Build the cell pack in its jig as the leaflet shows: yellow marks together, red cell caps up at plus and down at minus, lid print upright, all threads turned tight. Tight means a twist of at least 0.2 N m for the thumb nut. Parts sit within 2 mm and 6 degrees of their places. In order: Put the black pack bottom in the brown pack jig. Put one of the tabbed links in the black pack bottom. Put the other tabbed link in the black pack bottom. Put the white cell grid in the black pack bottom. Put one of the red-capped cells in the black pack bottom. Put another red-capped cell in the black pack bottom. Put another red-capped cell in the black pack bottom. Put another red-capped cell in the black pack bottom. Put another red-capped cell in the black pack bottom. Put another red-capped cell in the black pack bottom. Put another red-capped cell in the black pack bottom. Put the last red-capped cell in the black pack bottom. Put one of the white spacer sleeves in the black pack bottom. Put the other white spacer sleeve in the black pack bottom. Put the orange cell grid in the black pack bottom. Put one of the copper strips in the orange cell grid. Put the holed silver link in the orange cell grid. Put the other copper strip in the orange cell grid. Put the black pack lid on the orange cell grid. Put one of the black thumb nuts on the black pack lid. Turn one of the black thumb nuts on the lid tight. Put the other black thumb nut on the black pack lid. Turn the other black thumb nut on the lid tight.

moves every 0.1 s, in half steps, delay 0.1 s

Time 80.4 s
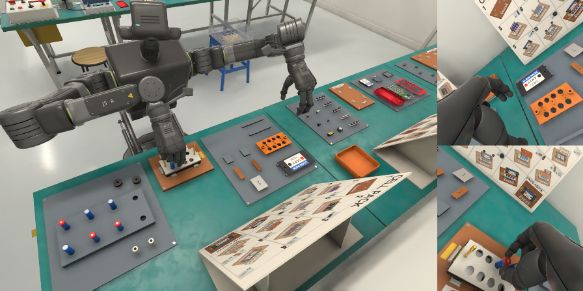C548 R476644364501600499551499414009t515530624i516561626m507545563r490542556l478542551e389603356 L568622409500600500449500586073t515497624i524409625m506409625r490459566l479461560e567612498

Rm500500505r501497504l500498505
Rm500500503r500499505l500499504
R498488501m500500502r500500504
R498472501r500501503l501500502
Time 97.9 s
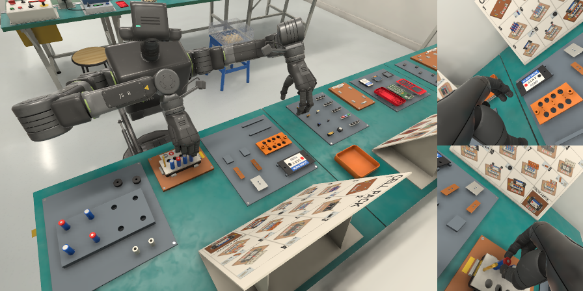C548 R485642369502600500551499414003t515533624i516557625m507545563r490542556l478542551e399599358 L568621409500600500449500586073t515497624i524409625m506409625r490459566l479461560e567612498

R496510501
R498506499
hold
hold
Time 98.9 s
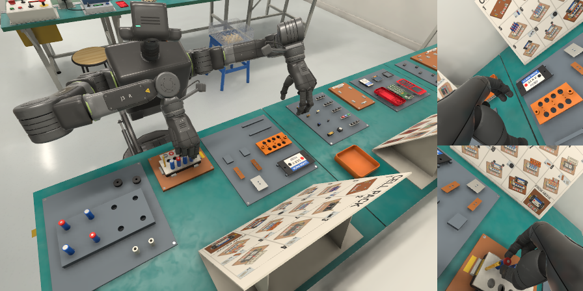C548 R485644369502600500551499414005t515532624i516558626m507545563r490542556l478542551e399600357 L568622409500600500449500586073t515497624i524409625m506409625r490459566l479461560e567612498

Rt500498500i500502499
Rt500498500
hold
Ri499503500m500499503r500498502l500499502
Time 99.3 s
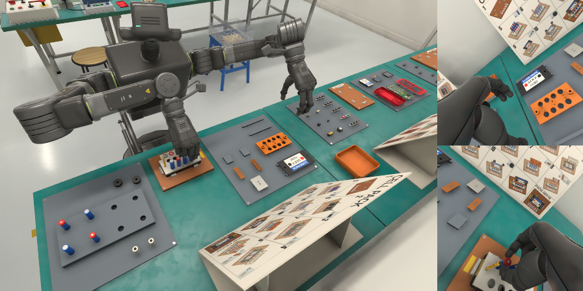C548 R485644369502600500551499414008t515529624i516560625m507545563r490542556l478542551e399600357 L568622409500600500449500586073t515497624i524409625m506409625r490459566l479461560e567612498

R497488503i499504500m500499507r500499504l500499503
R496472501m500500505l501497504
R488456493i500502501m500500503r500499506l501499505
R467448478500502500500m500500502r500499505
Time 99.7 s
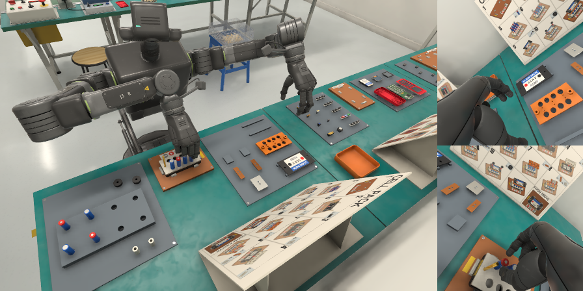C548 R485641369502600499551499414010t515529624i515564625m507544568r490541560l478539555e399599358 L568622409500600500449500586073t515497624i524409625m506409625r490459566l479461560e567612498

R444454459r500499505l500500503e440492501
R425468445500504500500m499500502r500500502e417502499
R418482439500504500500m499500502r500500501l500500501e413516498
R415492436501504502500m500500502e413526500
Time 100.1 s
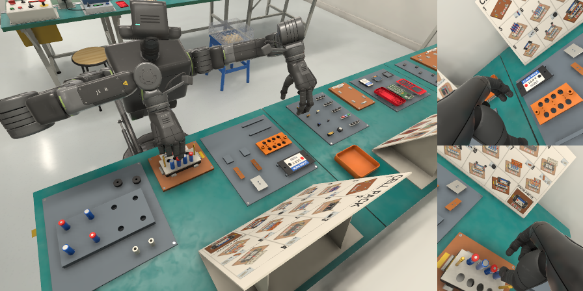C548 R474633361502600499549498413010t515529624i516565626m506543571r490540566l478539559e388597358 L568621409500600499449501586073t515497624i524409625m506409625r490459566l479461560e567612498

R415494436501504502500m500500502e410526505
R415498436m500500502l501500501
R415500438500504500500m500500502
R413504436500504500500
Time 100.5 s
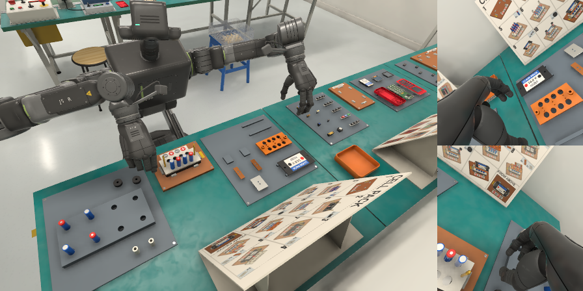C548 R455633346501600500547499412010t515529624i516565626m506543573r490540566l479539560e366604360 L568621409500600500449500586073t515497624i524409625m506409625r490459566l479461560e567612499

R415506436500504500500
R415506436501504502500
R415508438499504502500e439526527
R417510437499504502500e441522528
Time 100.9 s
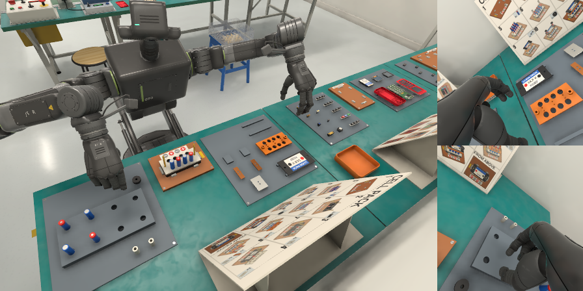C548 R438634333500600500545500410010t515529624i516565626m506543574r490540566l479539560e352611364 L568621409500600500449500586073t515497624i524409625m506409625r490459566l479461560e567612498

R423512442500504500500
R433510450500504500500
R444512459
R461510471
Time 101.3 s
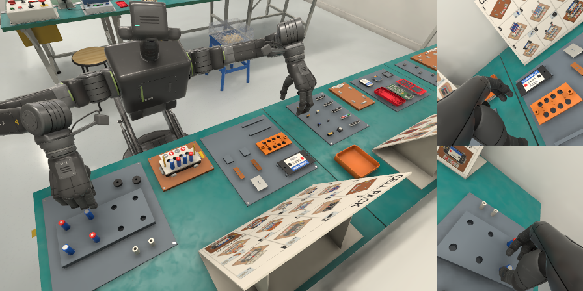C548 R425637323500600500543500410010t515529624i516565626m506543574r490540566l479539560e344615368 L568621409500600500449500586073t515497624i524409625m506409625r490459566l479461560e567612498

R475508482
R488502493500502500500
hold
hold
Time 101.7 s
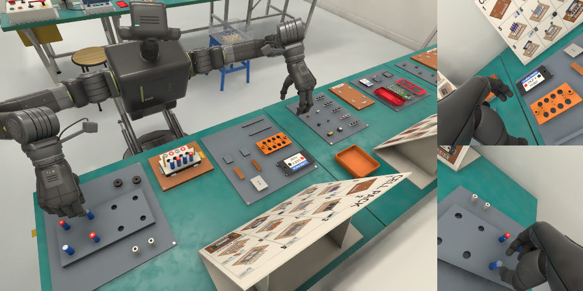C548 R421638319500600500542500409010t515529624i516565626m506543574r490540566l479539560e341617370 L568621409500600500449500586073t515497624i524409625m506409625r490459566l479461560e567612498

hold
hold
R501510502
R501522502
R499528502
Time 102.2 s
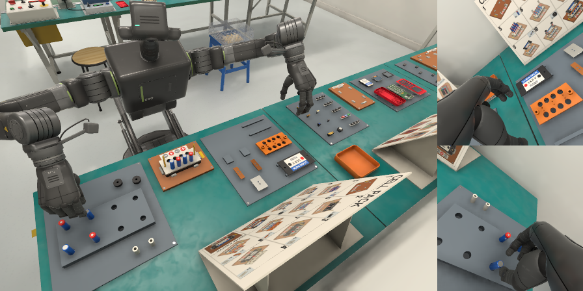C548 R421641320500600500542500409010t515529624i516565626m506543574r490540566l479539560e341618370 L568621409500600500449500586073t515497624i524409625m506409625r490459566l479461560e567612498

R499524502
R499518502
R499516502
R499510502
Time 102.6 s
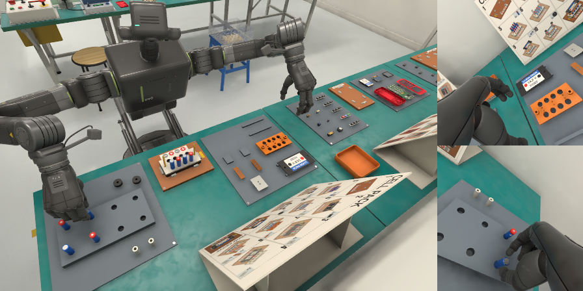C548 R421645320500600500542500409010t515529624i516565626m506543574r490540566l479539560e340619370 L568621409500600500449500586073t515497624i524409625m506409625r490459566l479461560e567612498

hold
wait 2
Rt500504501i500494500
hold
Rt500504500i500494500
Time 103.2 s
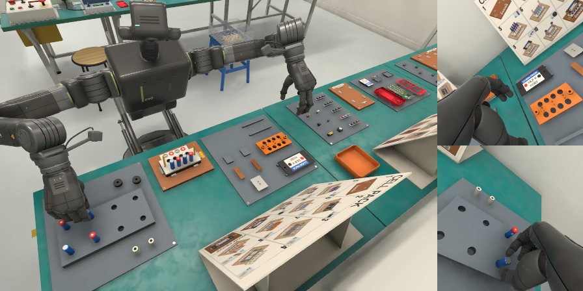C548 R421646320500600500542500409009t515530624i516564626m506543574r490540566l479539560e340620370 L568621409500600500449500586073t515497624i524409625m506409625r490459566l479461560e567612498

Rt500506500i500494500
Rt500503499i500497499
Rt501506498i501493497m500500499r500500499l500500499
Rt501510496i502489495m500500497r500500497l500500497
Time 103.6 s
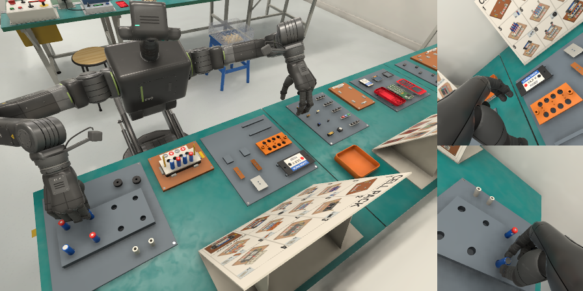C548 R421646320500600500542500409003t515533625i516559626m506543574r490540566l479539560e340620370 L568621409500600500449500586073t515497624i524409625m506409625r490459566l479461560e567612498

Rt502513496i502488496
R501488502m500500497r500500497l501500497
R501472504m500500497r500500497
R512456515m500500497l501501498
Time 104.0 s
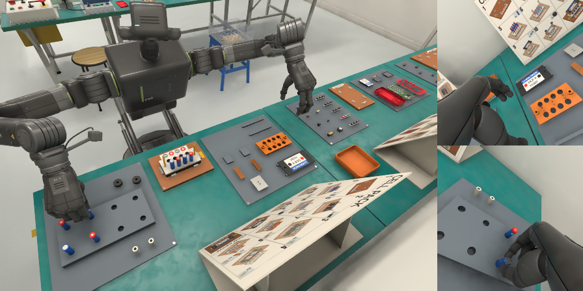C548 R421645320500600500542500409002t515534624i516558625m506543571r490540563l479539557e340620370 L568621409500600500449500586073t515497624i524409625m506409625r490459566l479461560e567612498

R532448535500498500500m500500497r500500497l500500498
R549448553500496500500e532468481
R559448565500496500500m500500497r500501497l500500498e540460481
R562448570500496500500e545456482
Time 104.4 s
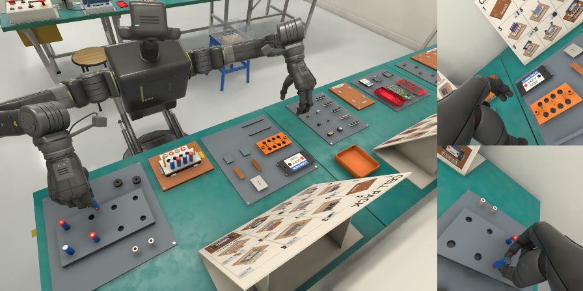C548 R428635327500600500543500410002t515534624i516558626m507544567r490540559l479539554e346613367 L568621409500600500449500586073t515497624i524409625m506409625r490459566l479461560e567611499

R565452574500496500500m500500497l500501498
R567458571501496502500
R569458573500494500500m500501498r500501499l500501499
R568464577
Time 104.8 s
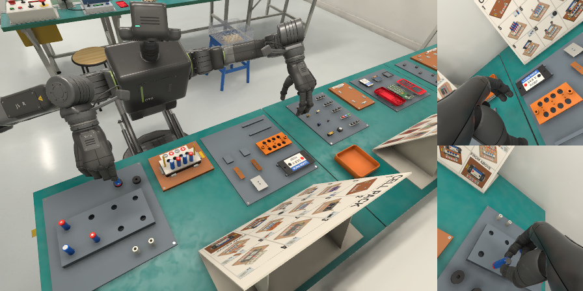C548 R441626341500600500546500411002t515534624i516558626m507544564r490541557l478540552e357605363 L568622409500600500449500586073t515497624i524409625m506409625r490459566l479461560e567612498

R568470577500496500500e565454489
R570480577500496500500r499501499l500501499e568454492
R570492579500494500500e573458495
R565514574
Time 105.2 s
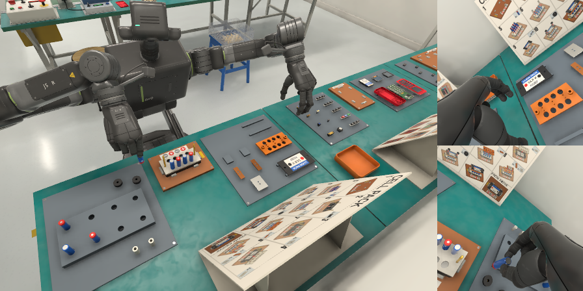C548 R454622354500600500548500412003t515534624i516558626m507545563r490542556l478541551e367598362 L568621409500600500449500586073t515497624i524409625m506409625r490459566l479461560e567612498

R556540564502496499500
R541560545
R522568527
R507560511
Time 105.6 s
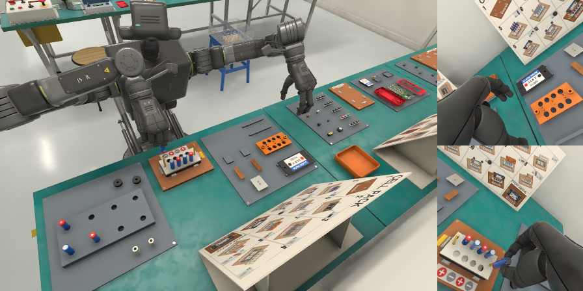C548 R466630368499600500550500414003t515534624i516558626m507545563r490542556l478542551e381596359 L569622409500600500449500586073t515497624i524409625m506409625r490459566l479461560e567612498

R499546502
R498530501
hold
hold
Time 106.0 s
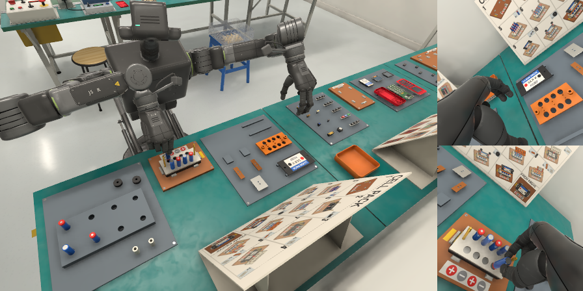C548 R467639368500600500550501414003t515534624i516558626m507545563r490542556l478542551e382599358 L568621409500600500449500586073t515497624i524409625m506409625r490459566l479461560e567612498

hold
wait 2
R496498499
hold
hold
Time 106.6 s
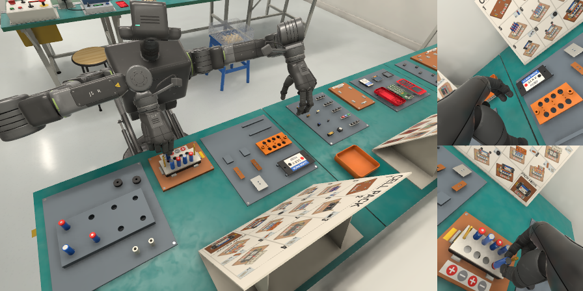C548 R467639368500600500550501414003t515534624i516558626m507545563r490542556l478542551e382599358 L568622409500600500449500586073t515497624i524409625m506409625r490459566l479461560e567612498

hold
R498500501e498498501
R500502500498498501500e500498500
R498504501e498498501
R498504499
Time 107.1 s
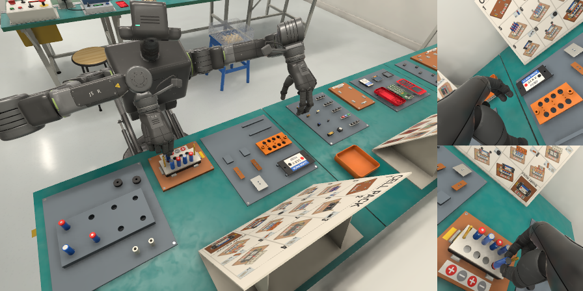C548 R467640368500600500551500414003t515534624i516558626m507545563r490542556l478542551e381599358 L568621409500600500449500586073t515497624i524409625m506409625r490459566l479461560e567612498

R498506499
R498504499
hold
R496500501
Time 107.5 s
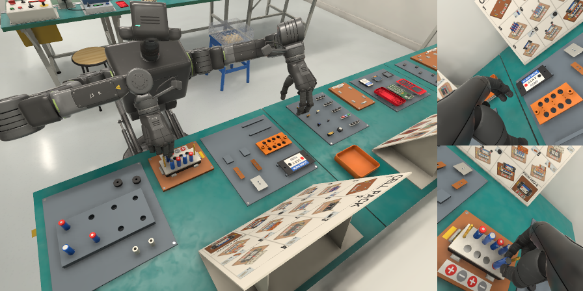C548 R467641368499600500551500414003t515534624i516558626m507545563r490542556l478542551e381599358 L568621409500600500449500586073t515497624i524409625m506409625r490459566l479461560e567612498

hold
hold
R498506501
R498512501
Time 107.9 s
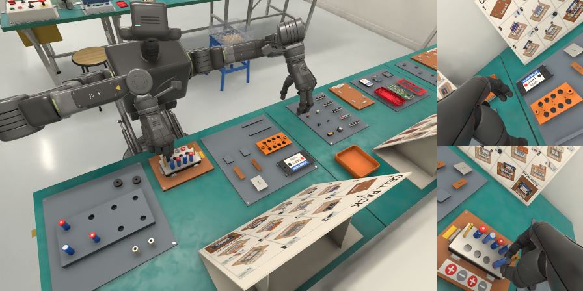C548 R467642368499600500551500414003t515534624i516558626m507545563r490542556l478542551e381600358 L568621409500600500449500586073t515497624i524409625m506409625r490459566l479461560e567612498

R499512502
R498506501
R498502501
hold
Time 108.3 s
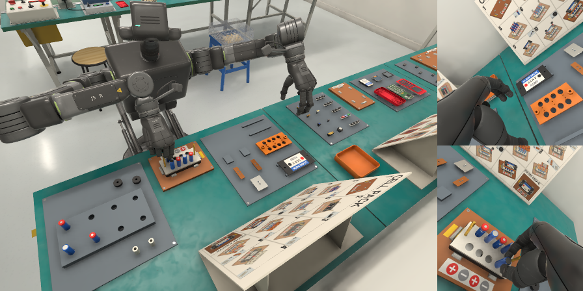C548 R467644368499600500551500414003t515534624i516558626m507545563r490542556l478542551e381600357 L568622409500600500449500586073t515497624i524409625m506409625r490459566l479461560e567612498

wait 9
Rt501507498i501493498
Rt500501500i500499500
Rt500499500i500501500
Rt500498500i500501500
Rt500498500i500502500
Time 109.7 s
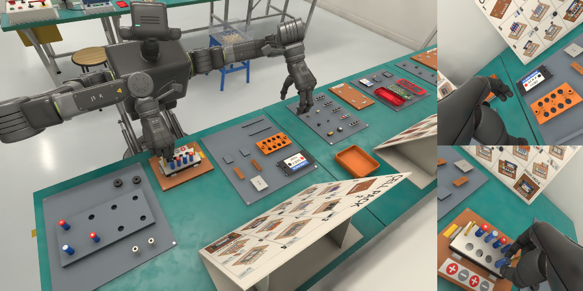C548 R467644368499600500551500414005t514532625i516559626m507545563r490542556l478542551e381601357 L568622409500600500449500586073t515497624i524409625m506409625r490459566l479461560e567612498

Rt500498500i499503500
Rt500496500i499505500m500500502r500499502l500499502
Rt500498500m500497504r500499504l500499503
Rm500499507l501498506
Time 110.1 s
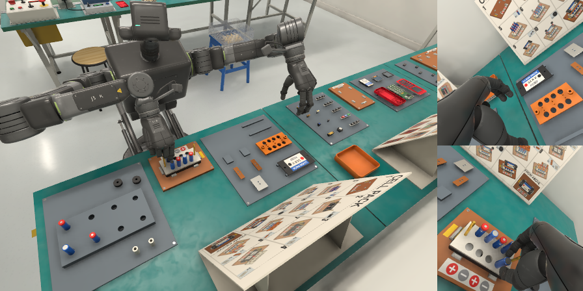C548 R467644368499600500551500414010t514528625i515564626m507544565r490541558l478541553e381601357 L568622409500600500449500586073t515497624i524409625m506409625r490459566l479461560e567612498

Rt501500500m500500504r500499506l501499504
R498492501m500500502l500500503
R498474501i500501499m500500502r500500504l500500502
R495454495r500500502
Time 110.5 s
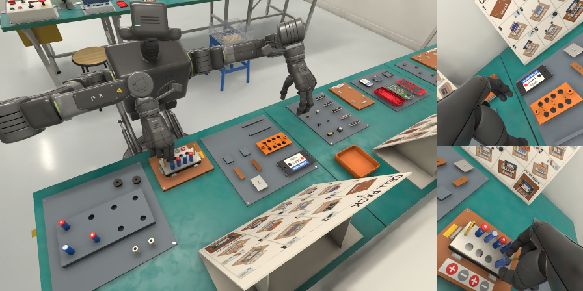C548 R467642368499600500551500414010t515529625i515565626m507543570r490540564l478540557e381600358 L568622409500600500449500586073t515497624i524409625m506409625r490459566l479461560e567612498

R484440479500502500500m499500502r500500502l501500501
R472442458m499500502l501500501
R457462431500504500500m500500502
R445482411m500500502l500499501e431524506
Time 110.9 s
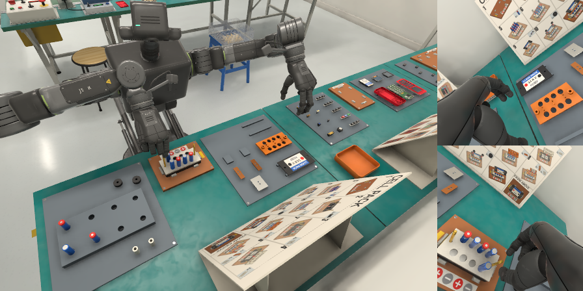C548 R462632360499600500550500413011t515529625i515565625m506543573r490540566l479540559e375599359 L568621410500600500449500586073t515497624i524409625m506409625r490459566l479461560e567612498

R439496402500504500500m500501502
R439500402499504498500
R441504404499506498500
R441506404500506500500
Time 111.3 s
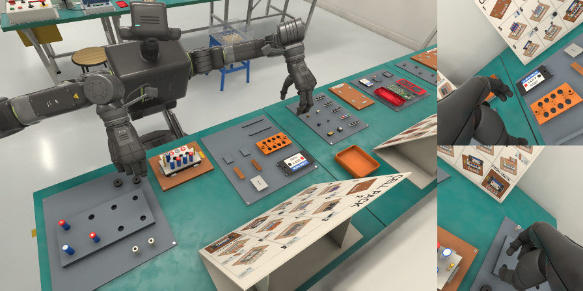C548 R452632343500600500548500412011t515528625i515566625m506544574r490540566l478539559e365604360 L568621409500600500449500586073t515497624i524409625m506409625r490459566l479461560e567612498

R441508404e463522510
R441510404498504501500
R441510404498506499500
R445512411
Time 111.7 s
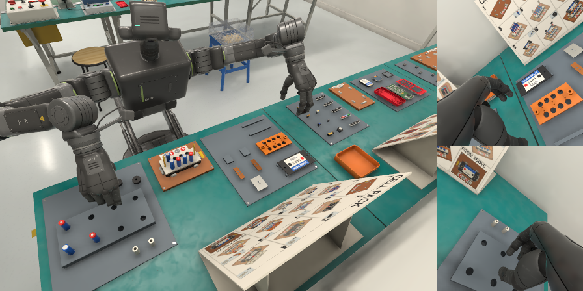C548 R439634321500600500544500410011t515528625i515566625m506544574r490540566l478539559e355610362 L568621409500600500449500586073t515497624i524409625m506409625r490459566l479461560e567612498

R452514420500504500500
R460514434
R468514450498504501500
R480508470498502499500
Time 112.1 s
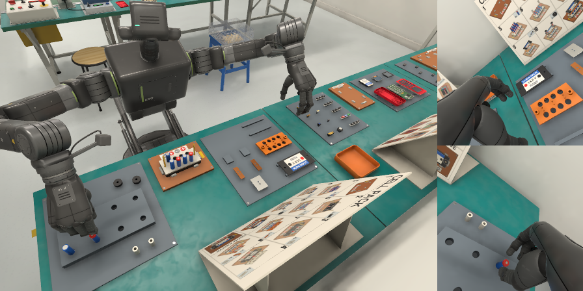C548 R431638306500600501542501409011t515528625i515566625m506544575r490540566l478539559e353614362 L568621409500600500449500586073t515497624i524409625m506409625r490459566l479461560e567612498

R490504486
hold
hold
hold
hold
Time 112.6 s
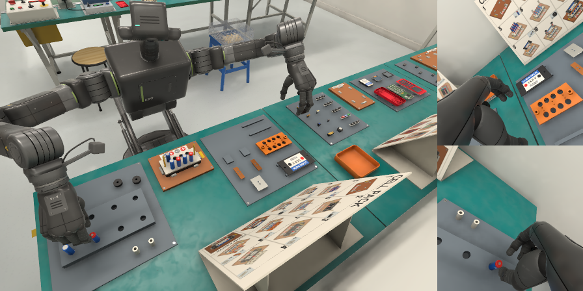C548 R430638304500600500542500409011t515528625i515566625m506544575r490540566l478539559e353615362 L568621409500600500449500586073t515497624i524409625m506409625r490459566l479461560e567612498

hold
R501496504
hold
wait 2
R501510502
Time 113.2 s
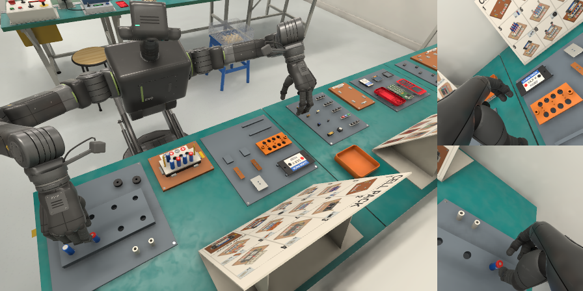C548 R430638305500600500542500409011t515528625i515566625m506544574r490540566l478539559e353615362 L568621409500600500449500586073t515497624i524409625m506409625r490459566l479461560e567612498

R500522500e498502501
R498528501
R499522502
R499520502
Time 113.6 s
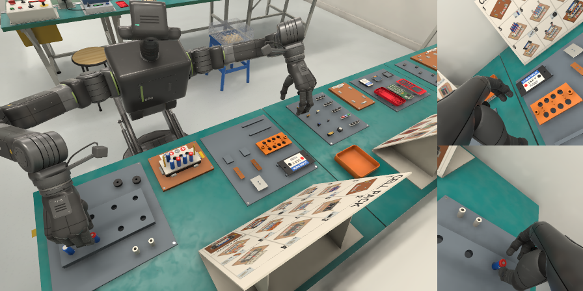C548 R430642304500600500542500409011t515528625i515566625m506544574r490540566l478539559e352615363 L568621409500600500449500586073t515497624i524409625m506409625r490459566l479461560e567612498

R498518501
R498510501
hold
R499498502
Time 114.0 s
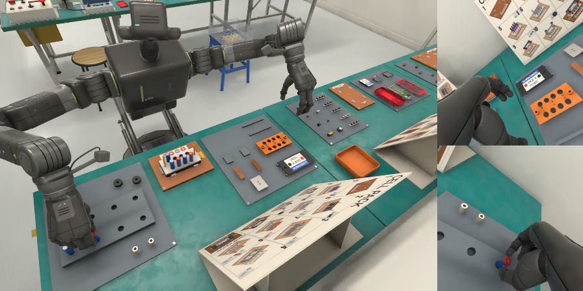C548 R430646304500600500542500409011t515528625i515566625m506544574r490540566l478539559e352617363 L568621409500600500449500586073t515497624i524409625m506409625r490459566l479461560e567612498

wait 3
Rt500503500i500499501
Rt500505500i500497501
Rt500505500i500496500
Rt500505500i501493500
Rt500505500i501494500
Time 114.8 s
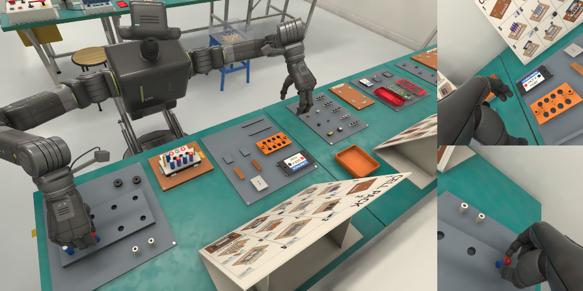C548 R430646304500600500542500409005t515533625i515562626m506544575r490540566l478539559e351617363 L568621409500600500449500586073t515497624i524409625m506409625r490459566l479461560e567612498

Rt500503500
Rt500505498i500495498m500500499
Rt500509497i501491497m500500497r500500497l501500498
R501496502t501512495i502489495
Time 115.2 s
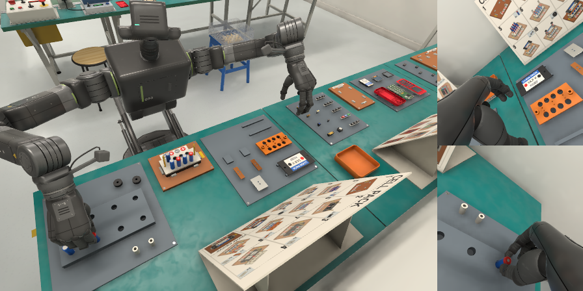C548 R430646305500600500542500409003t515534625i516560626m506544574r490540566l478539559e351617363 L568621409500600500449500586073t515497624i524409625m506409625r490459566l479461560e567612498

R501480504i502489496m500500497r500500497l501501497
R504462507t502513496i502488496m500500497r500500497
R516450529m500500497l501501498
R530446552500498500500m500500497r500500497l500500498
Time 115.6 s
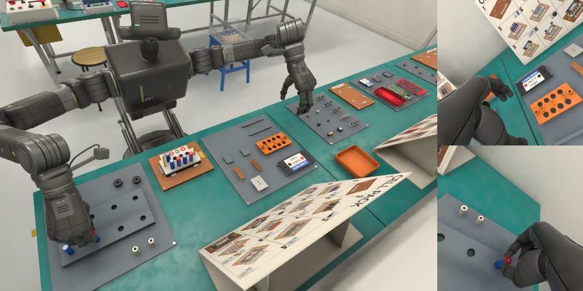C548 R431641305500600500542500409001t515535624i516559625m506544570r490540562l479540556e353615363 L568621409500600500449500586073t515497624i524409625m506409625r490459566l479461560e567612498

R542446572
R548446578500496500500m500500497r500501497l500500498e526466495
R549450582e530464496
R549452584500496500500m500500497r500501498l500501498e532464496
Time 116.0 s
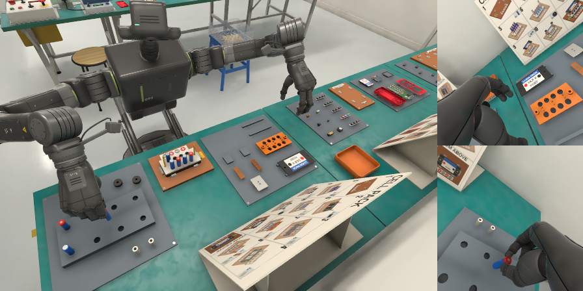C548 R439631319500600500544499410001t515536624i516559626m506544567r490541559l479540553e357608362 L568621409500600500449500586073t515497624i524409625m506409625r490459566l479461560e567611499

R552460586502496501500e538466494
R554458585m500500497r500501498l500501498
R555462589500496500500
R553466591
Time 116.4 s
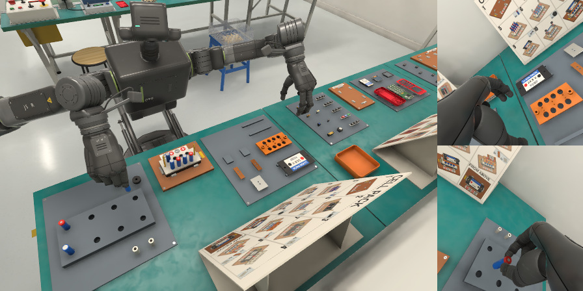C548 R450623336500600500546500411001t515536624i516559626m507544564r490542557l478541551e365601361 L568622409500600500449500586073t515497624i524409625m506409625r490459566l479461560e567612498

R553476591500494500500m500501499r500502499
R555484589e554460502
R555500589502496499500
R552512588502496499500
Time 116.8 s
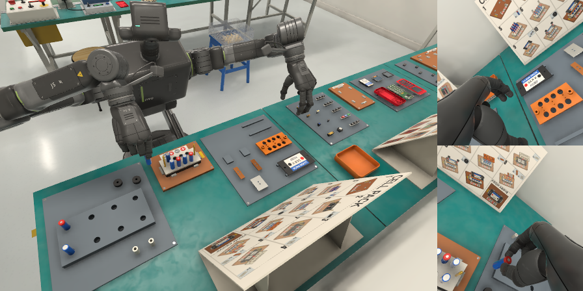C548 R461619354500600499548500412002t515536624i516559626m507545562r490543555l478541551e376593361 L568621409500600500449500586073t515497624i524409625m506409625r490459566l479461560e567612498

R546538579
R538558566500496500500
R527570547
R513566527e518516489
